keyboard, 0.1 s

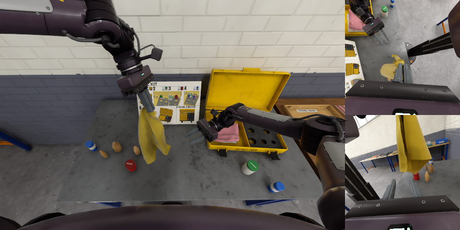R 80 565 301, -89 16 -43, -40 19 90, 35. L -73 326 287, 31 89 -34, -31 -24 -92, 2. Base. Head 0 52. Camera 798, 0 79 62, 100 0 0

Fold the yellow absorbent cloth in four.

R> a5 f2 s1 k2 l1 x3 L> x2
